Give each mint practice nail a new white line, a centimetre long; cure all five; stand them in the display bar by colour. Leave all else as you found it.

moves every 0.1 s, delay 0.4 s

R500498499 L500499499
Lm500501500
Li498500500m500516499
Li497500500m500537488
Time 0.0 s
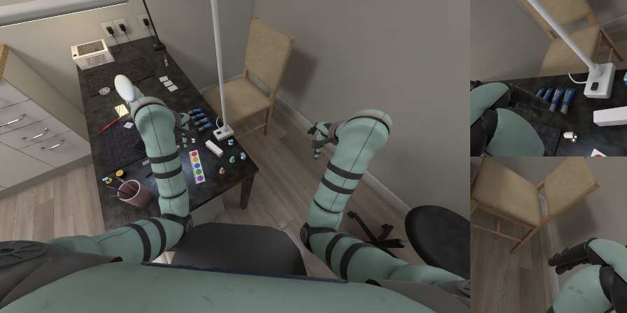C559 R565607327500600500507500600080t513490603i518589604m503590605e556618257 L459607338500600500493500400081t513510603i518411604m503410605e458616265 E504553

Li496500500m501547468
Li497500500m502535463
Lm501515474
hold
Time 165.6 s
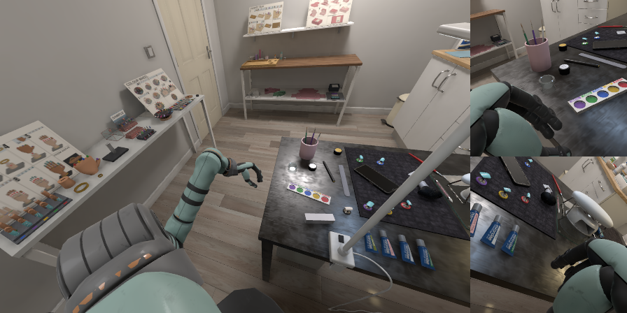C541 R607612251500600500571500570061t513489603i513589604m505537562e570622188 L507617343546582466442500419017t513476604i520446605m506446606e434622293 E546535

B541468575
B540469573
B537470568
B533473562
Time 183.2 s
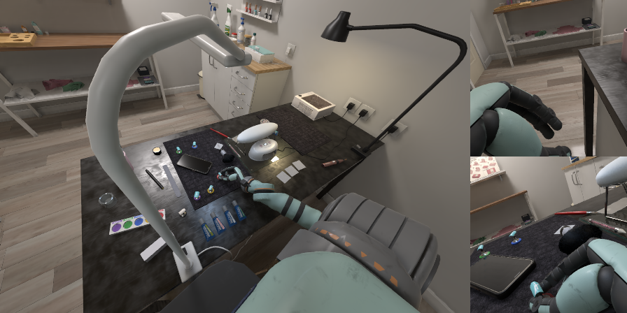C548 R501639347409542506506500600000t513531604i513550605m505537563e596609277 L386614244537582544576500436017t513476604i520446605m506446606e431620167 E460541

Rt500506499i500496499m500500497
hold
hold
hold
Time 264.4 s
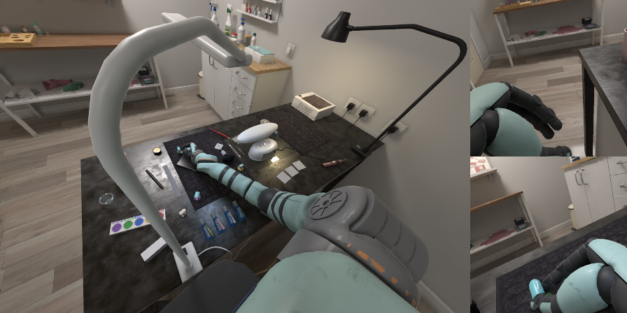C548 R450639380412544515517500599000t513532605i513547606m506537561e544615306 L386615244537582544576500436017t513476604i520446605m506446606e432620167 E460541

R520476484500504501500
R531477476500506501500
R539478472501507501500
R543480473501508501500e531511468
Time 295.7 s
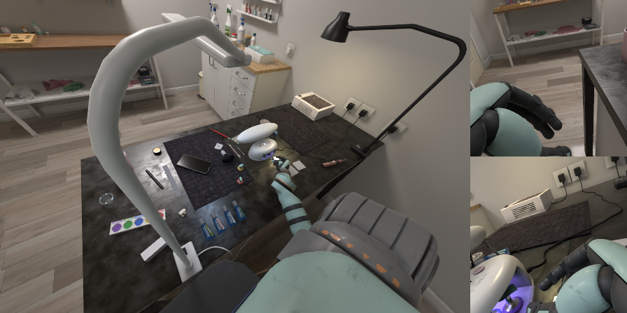C548 R564636376461539583591500542007t513526604i513555606m505537563e574622258 L386615244537582544577500436017t513476604i520446605m506446606e432620167 E460541

hold
hold
hold
hold
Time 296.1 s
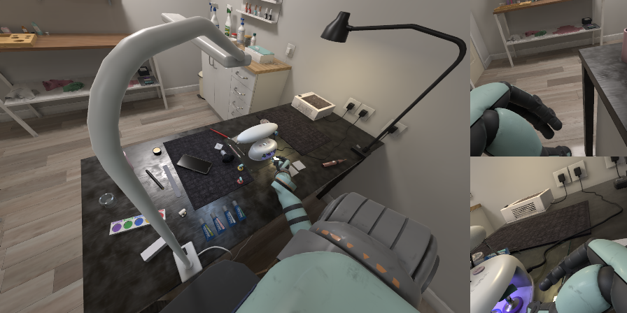C548 R564636376461539583591500542007t513526604i513555606m505537563e574622258 L386615244537582544576500436017t513476604i520446605m506446606e432620167 E460541

hold
hold
hold
hold
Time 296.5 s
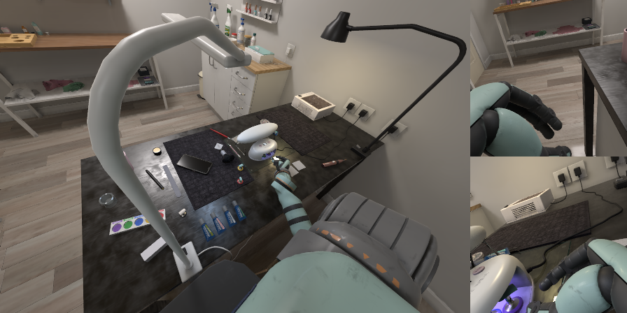C548 R564636376461539583591500542007t513526604i513555606m505537563e574622258 L386615244537582544576500436017t513476604i520446605m506446606e432620167 E460541

hold
hold
hold
hold
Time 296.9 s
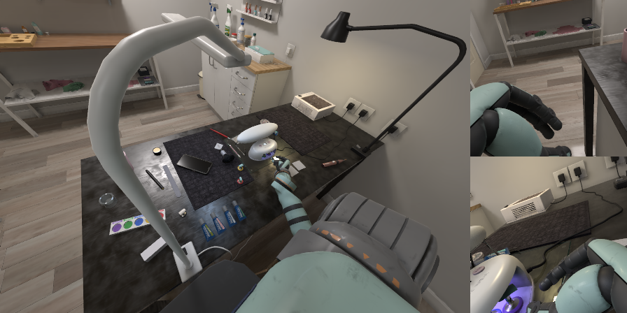C548 R564636376461539583591500542007t513526604i513555606m505537563e574622258 L386615244537582544576500436017t513476604i520446605m506446606e432620167 E460541

hold
hold
hold
hold
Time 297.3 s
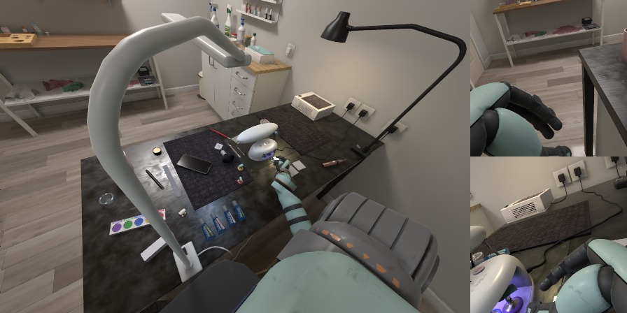C548 R564636376461539583591500542007t513526604i513555606m505537563e574622258 L386615244537582544576500436017t513476604i520446605m506446606e432620167 E460541

hold
hold
hold
hold
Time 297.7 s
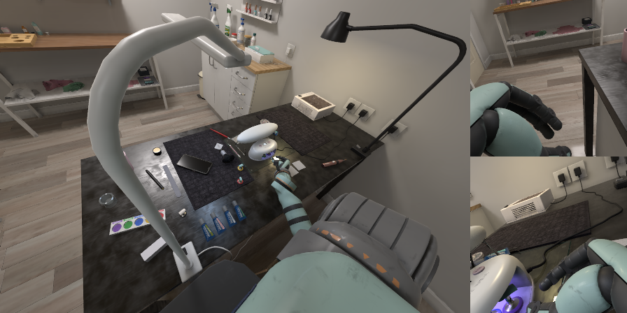C548 R564636376461539583591500542007t513526604i513555606m505537563e574622258 L386615244537582544577500436017t513476604i520446605m506446606e432620167 E460541

hold
hold
hold
hold
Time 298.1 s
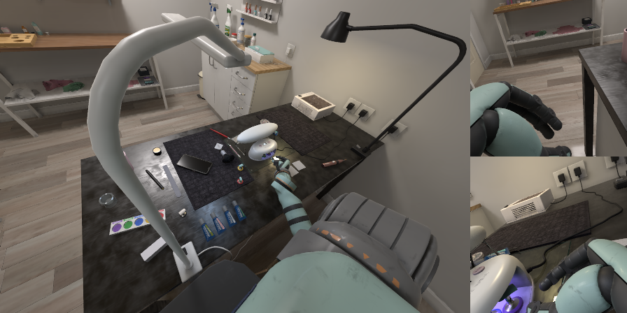C548 R564636376461539583591500542007t513526604i513555606m505537563e574622258 L386615244537582544576500436017t513476604i520446605m506446606e432620167 E460541

hold
hold
hold
hold
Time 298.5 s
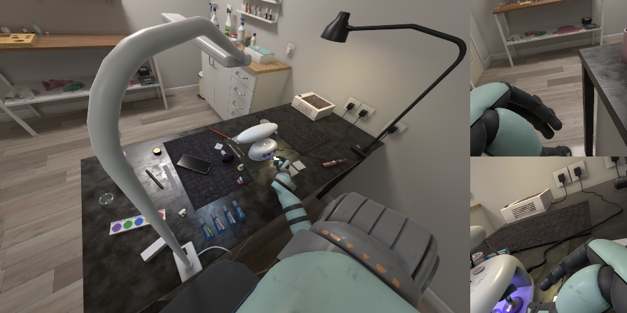C548 R564636376461539583591500542007t513526604i513555606m505537563e574622258 L386615244537582544576500436017t513476604i520446605m506446606e432620167 E460541

hold
hold
hold
hold
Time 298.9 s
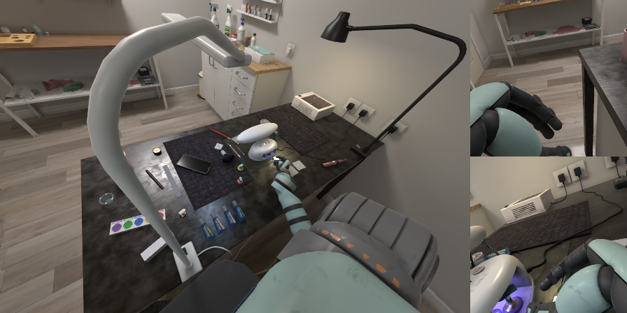C548 R564636376461539583591500542007t513526604i513555606m505537563e574622258 L386615244537582544576500436017t513476604i520446605m506446606e432620167 E460541

hold
hold
hold
hold
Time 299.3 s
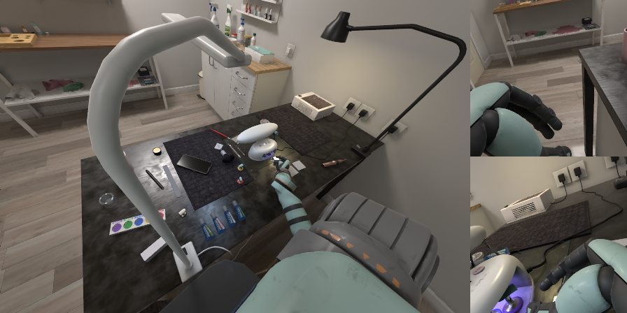C548 R564636376461539583591500542007t513526604i513555606m505537563e574622258 L386615244537582544577500436017t513476604i520446605m506446606e432620167 E460541

hold
hold
hold
hold
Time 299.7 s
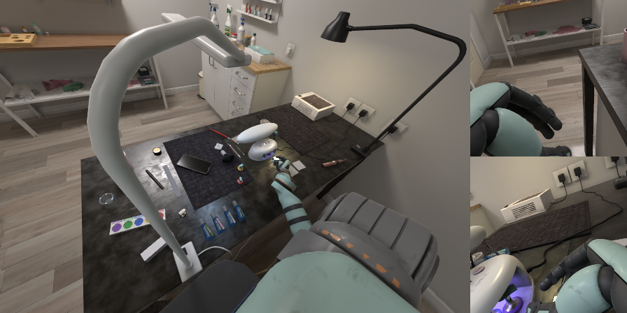C548 R564636376461539583591500542007t513526604i513555606m505537563e574622258 L386615244537582544576500436017t513476604i520446605m506446606e432620167 E460541

hold
hold
hold
hold
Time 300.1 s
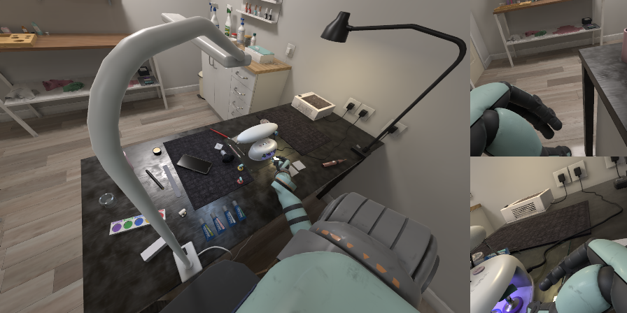C548 R564636376461539583591500542007t513526604i513555606m505537563e574622258 L386615244537582544576500436017t513476604i520446605m506446606e432620167 E460541

hold
hold
hold
hold
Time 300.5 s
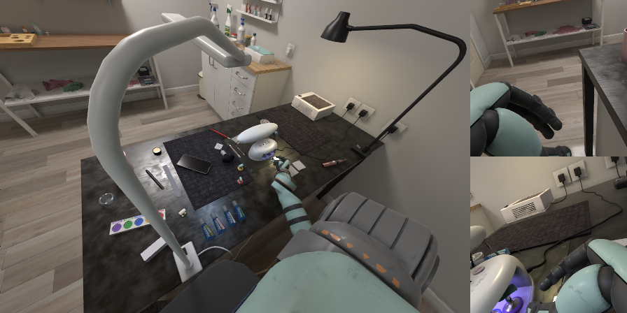C548 R564636376461539583591500542007t513526604i513555606m505537563e574622258 L386615244537582544577500436017t513476604i520446605m506446606e432620167 E460541

hold
hold
hold
hold
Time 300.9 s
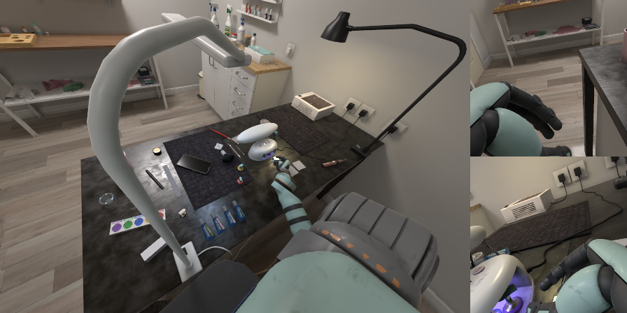C548 R564636376461539583591500542007t513526604i513555606m505537563e574622258 L386615244537582544576500436017t513476604i520446605m506446606e432620167 E460541

hold
hold
hold
hold
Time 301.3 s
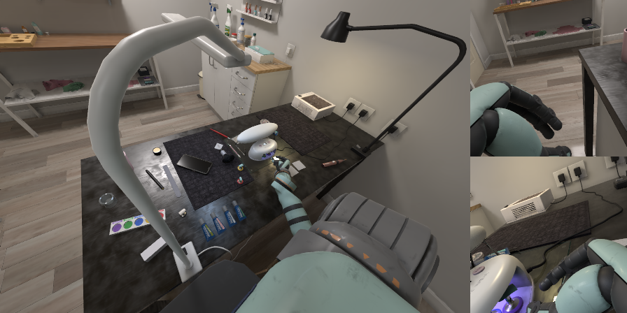C548 R564636376461539583591500542007t513526604i513555606m505537563e574622258 L386615244537582544576500436017t513476604i520446605m506446606e432620167 E460541

hold
hold
hold
hold
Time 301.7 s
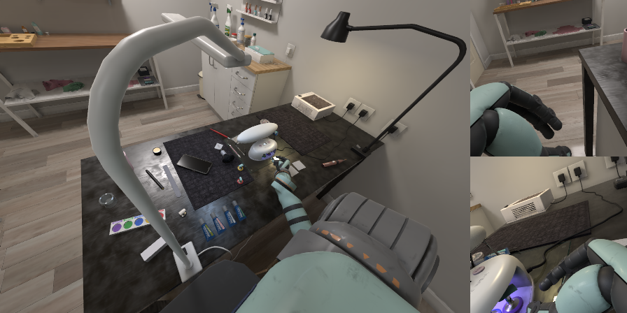C548 R564636376461539583591500542007t513526604i513555606m505537563e574622258 L386615244537582544576500436017t513476604i520446605m506446606e432620167 E460541

hold
hold
hold
hold
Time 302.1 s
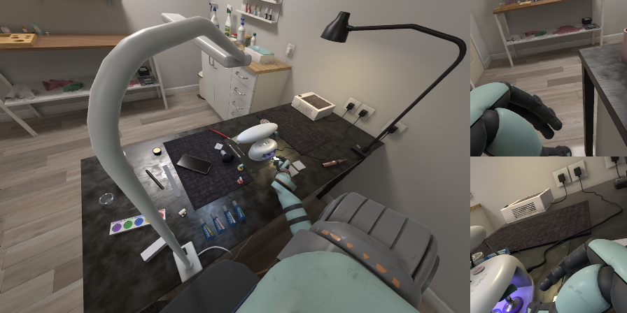C548 R564636376461539583591500542007t513526604i513555606m505537563e574622258 L386615244537582544577500436017t513476604i520446605m506446606e432620167 E460541

hold
hold
hold
hold
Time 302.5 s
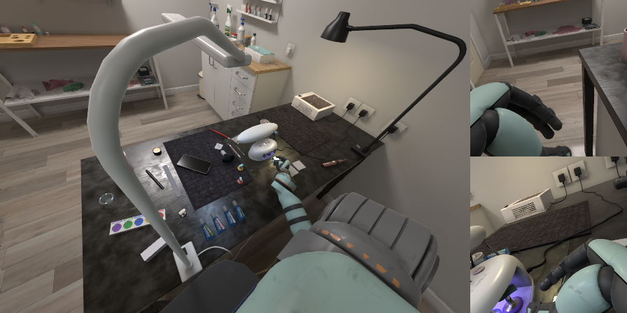C548 R564636376461539583591500542007t513526604i513555606m505537563e574622258 L386615244537582544576500436017t513476604i520446605m506446606e432620167 E460541

hold
hold
hold
hold
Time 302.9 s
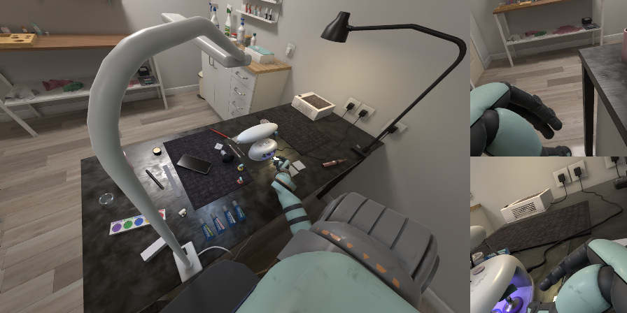C548 R564636376461539583591500542007t513526604i513555606m505537563e574622258 L386615244537582544576500436017t513476604i520446605m506446606e432620167 E460541

hold
hold
hold
hold
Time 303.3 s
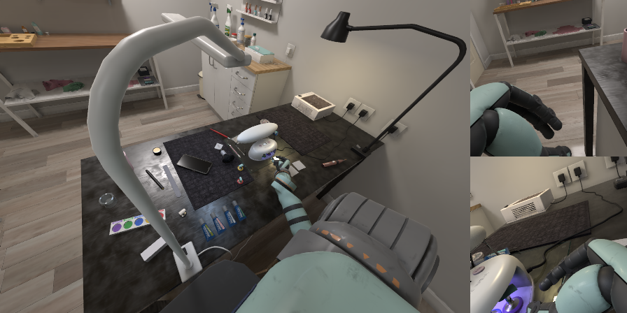C548 R564636376461539583591500542007t513526604i513555606m505537563e574622258 L386615244537582544577500436017t513476604i520446605m506446606e432620167 E460541

hold
hold
hold
hold
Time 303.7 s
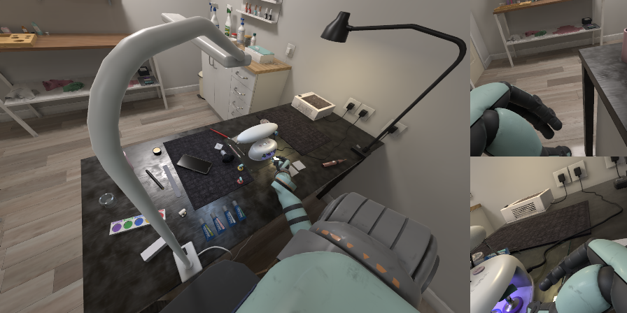C548 R564636376461539583591500542007t513526604i513555606m505537563e574622258 L386615244537582544576500436017t513476604i520446605m506446606e432620167 E460541

hold
hold
hold
hold
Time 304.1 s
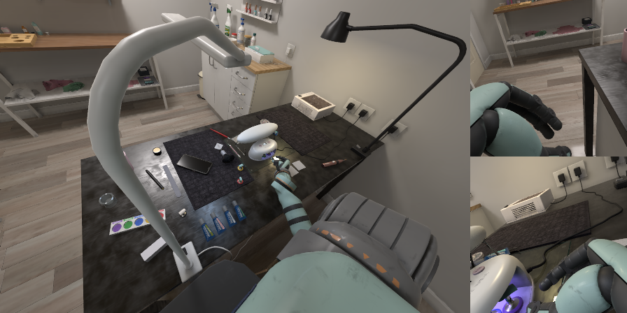C548 R564636376461539583591500542007t513526604i513555606m505537563e574622258 L386615244537582544576500436017t513476604i520446605m506446606e432620167 E460541

hold
hold
hold
hold
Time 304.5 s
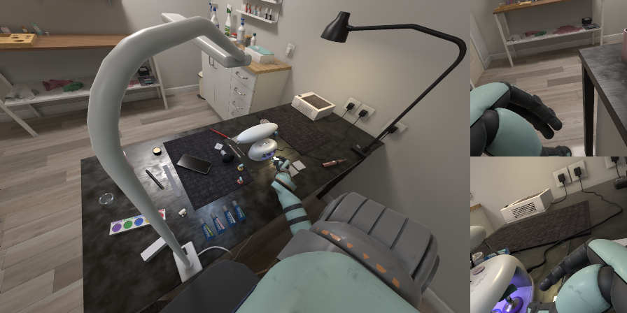C548 R564636376461539583591500542007t513526604i513555606m505537563e574622258 L386615244537582544577500436017t513476604i520446605m506446606e432620167 E460541

hold
hold
hold
hold
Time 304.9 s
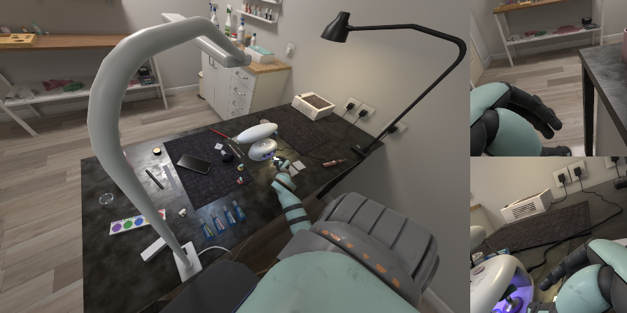C548 R564636376461539583591500542007t513526604i513555606m505537563e574622258 L386615244537582544576500436017t513476604i520446605m506446606e432620167 E460541

hold
hold
hold
hold
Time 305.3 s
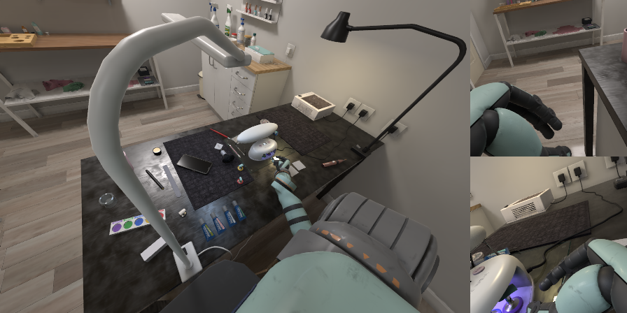C548 R564636376461539583591500542007t513526604i513555606m505537563e574622258 L386615244537582544576500436017t513476604i520446605m506446606e432620167 E460541

hold
hold
hold
hold
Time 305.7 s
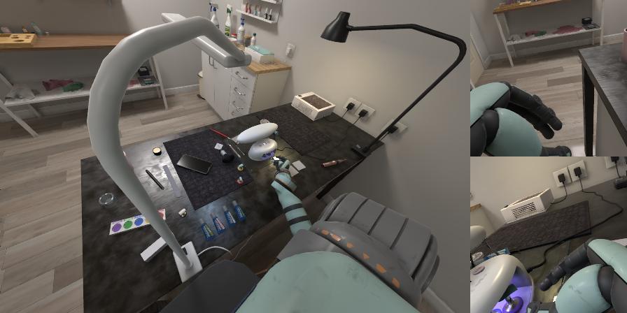C548 R564636376461539583591500542007t513526604i513555606m505537563e574622258 L386615244537582544576500436017t513476604i520446605m506446606e432620167 E460541

hold
hold
hold
hold
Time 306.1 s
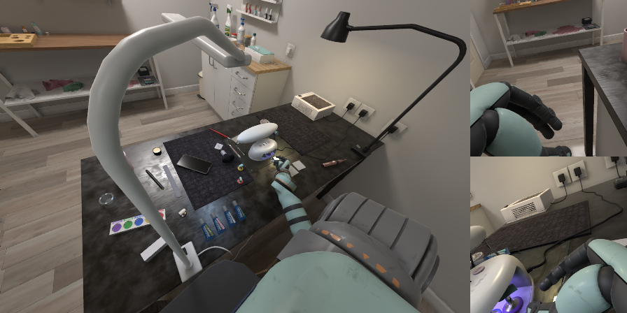C548 R564636376461539583591500542007t513526604i513555606m505537563e574622258 L386615244537582544577500436017t513476604i520446605m506446606e432620167 E460541

hold
hold
hold
hold
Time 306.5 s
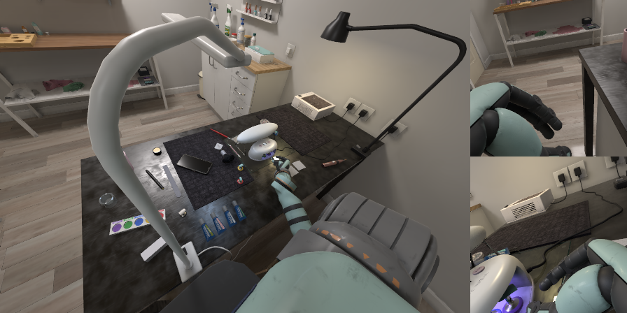C548 R564636376461539583591500542007t513526604i513555606m505537563e574622258 L386615244537582544576500436017t513476604i520446605m506446606e432620167 E460541

hold
hold
hold
hold
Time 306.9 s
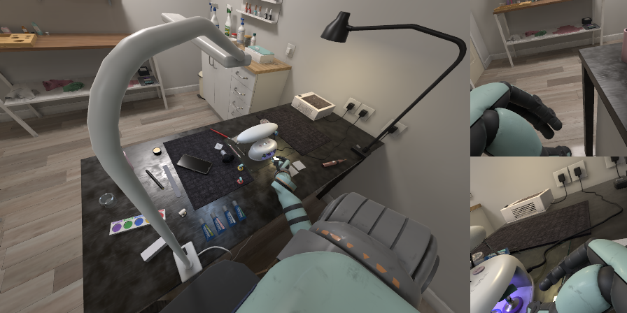C548 R564636376461539583591500542007t513526604i513555606m505537563e574622258 L386615244537582544576500436017t513476604i520446605m506446606e432620167 E460541

hold
hold
hold
hold
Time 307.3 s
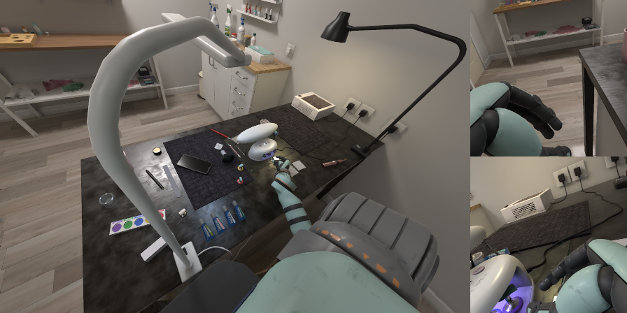C548 R564636376461539583591500542007t513526604i513555606m505537563e574622258 L386615244537582544576500436017t513476604i520446605m506446606e432620167 E460541

hold
hold
hold
hold
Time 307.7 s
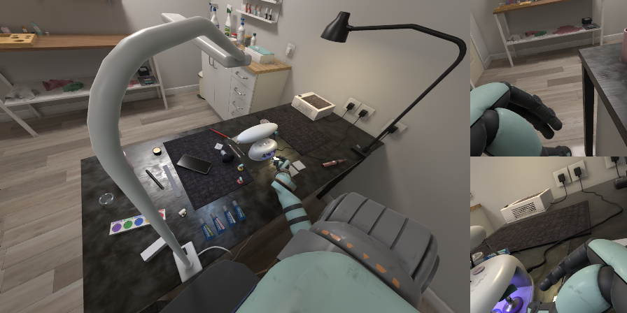C548 R564636376461539583591500542007t513526604i513555606m505537563e574622258 L386615244537582544576500436017t513476604i520446605m506446606e432620167 E460541

hold
hold
hold
hold
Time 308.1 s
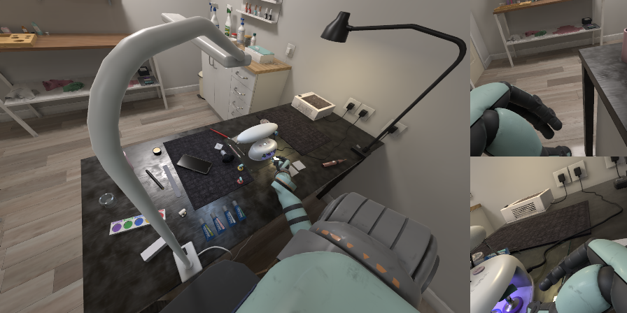C548 R564636376461539583591500542007t513526604i513555606m505537563e574622258 L386615244537582544576500436017t513476604i520446605m506446606e432620167 E460541

hold
hold
hold
hold
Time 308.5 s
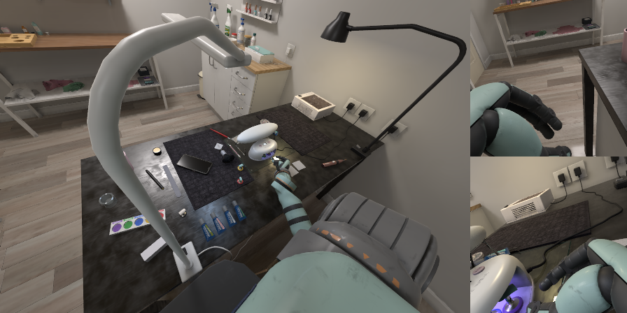C548 R564636376461539583591500542007t513526604i513555606m505537563e574622258 L386615244537582544576500436017t513476604i520446605m506446606e432620167 E460541

hold
hold
hold
hold
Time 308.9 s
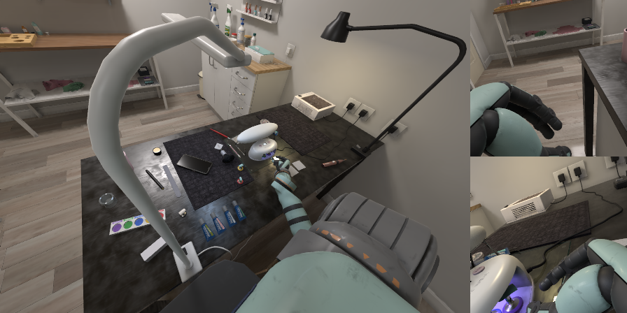C548 R564636376461539583591500542007t513526604i513555606m505537563e574622258 L386615244537582544576500436017t513476604i520446605m506446606e432620167 E460541

hold
hold
hold
hold
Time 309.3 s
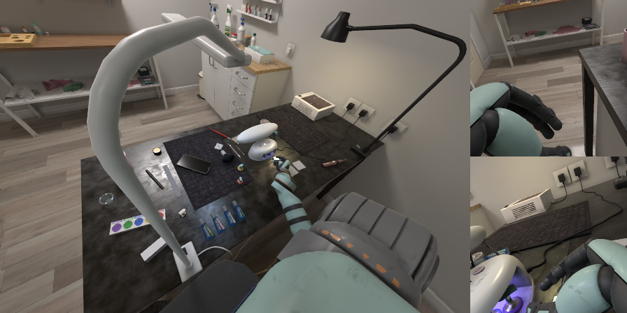C548 R564636376461539583591500542007t513526604i513555606m505537563e574622258 L386615244537582544576500436017t513476604i520446605m506446606e432620167 E460541

hold
hold
hold
hold
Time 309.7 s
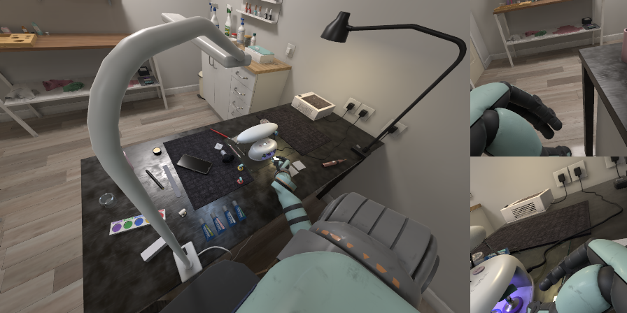C548 R564636376461539583591500542007t513526604i513555606m505537563e574622258 L386615244537582544576500436017t513476604i520446605m506446606e432620167 E460541

hold
hold
hold
hold
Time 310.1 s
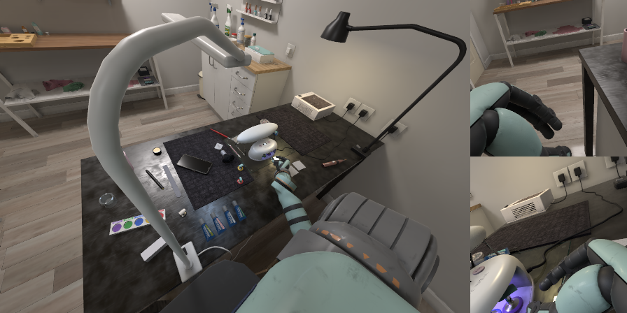C548 R564636376461539583591500542007t513526604i513555606m505537563e574622258 L386615244537582544576500436017t513476604i520446605m506446606e432620167 E460541

hold
hold
hold
hold
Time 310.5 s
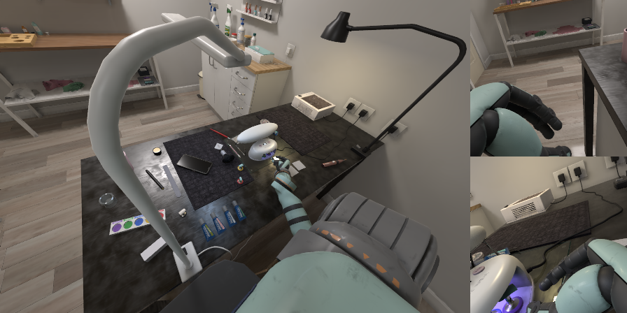C548 R564636376461539583591500542007t513526604i513555606m505537563e574622258 L386615244537582544576500436017t513476604i520446605m506446606e432620167 E460541

hold
hold
hold
hold
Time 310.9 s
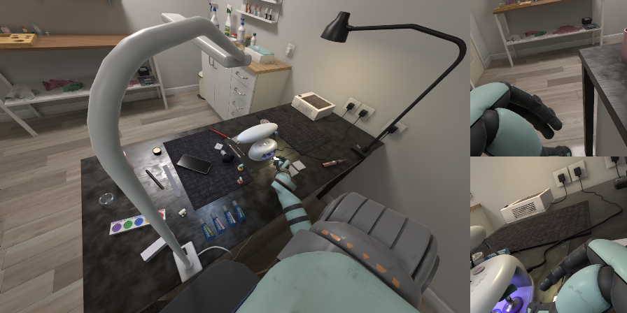C548 R564636376461539583591500542007t513526604i513555606m505537563e574622258 L386615244537582544576500436017t513476604i520446605m506446606e432620167 E460541

hold
hold
hold
hold
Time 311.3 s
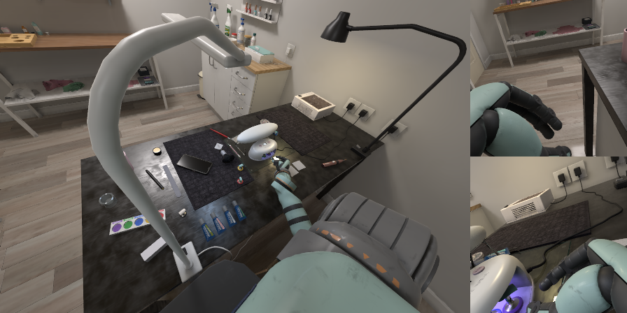C548 R564636376461539583591500542007t513526604i513555606m505537563e574622258 L386615244537582544576500436017t513476604i520446605m506446606e432620167 E460541

hold
hold
hold
hold
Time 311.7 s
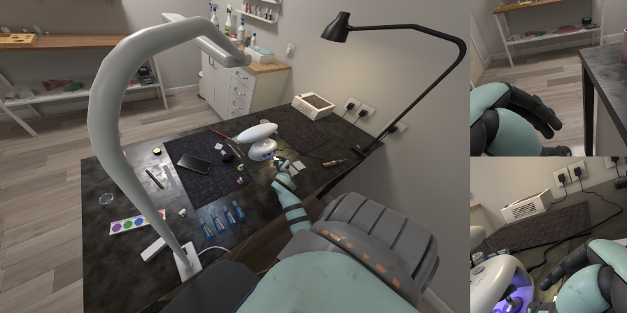C548 R564636376461539583591500542007t513526604i513555606m505537563e574622258 L386615244537582544577500436017t513476604i520446605m506446606e432620167 E460541

hold
hold
hold
hold
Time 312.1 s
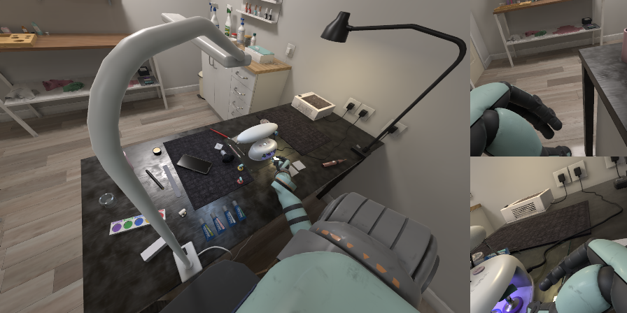C548 R564636376461539583591500542007t513526604i513555606m505537563e574622258 L386615244537582544576500436017t513476604i520446605m506446606e432620167 E460541

hold
hold
hold
hold
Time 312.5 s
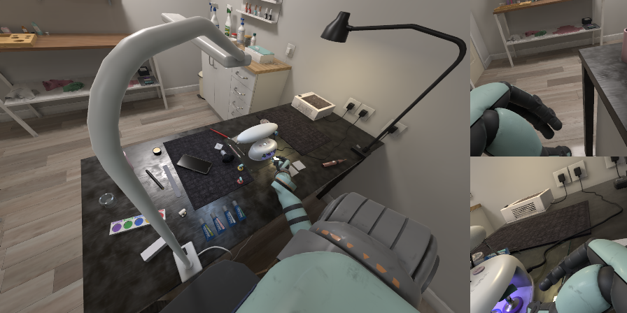C548 R564636376461539583591500542007t513526604i513555606m505537563e574622258 L386615244537582544576500436017t513476604i520446605m506446606e432620167 E460541

hold
hold
hold
hold
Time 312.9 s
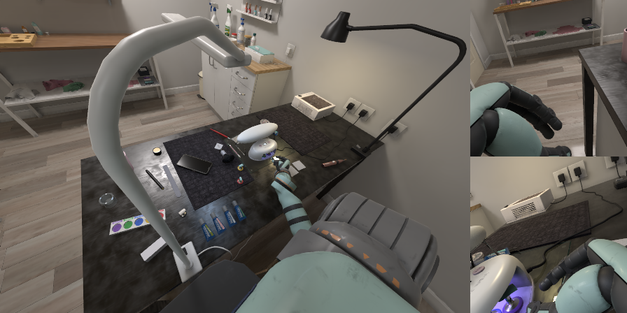C548 R564636376461539583591500542007t513526604i513555606m505537563e574622258 L386615244537582544577500436017t513476604i520446605m506446606e432620167 E460541

hold
hold
hold
hold
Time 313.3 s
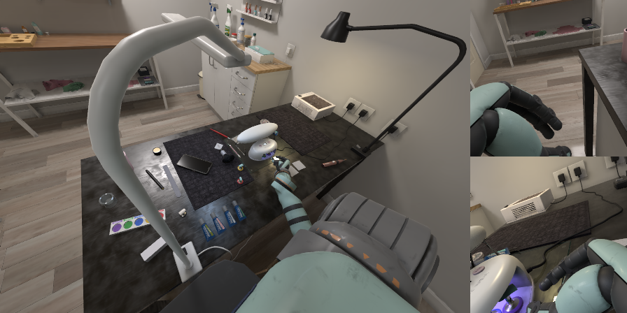C548 R564636376461539583591500542007t513526604i513555606m505537563e574622258 L386615244537582544576500436017t513476604i520446605m506446606e432620167 E460541

hold
hold
hold
hold
